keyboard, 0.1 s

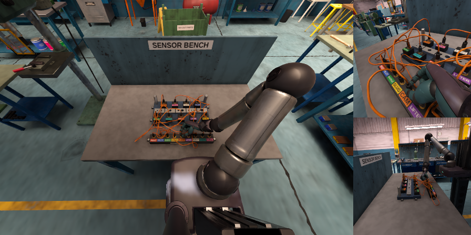R 36 700 321, -58 72 -39, -52 4 85, 2, tips 18 34 124, 16 59 126, 7 45 62, -10 43 56, -22 42 51. Base. Head 0 57. Camera 763, 0 84 54, 100 0 0

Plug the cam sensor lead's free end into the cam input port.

> x2
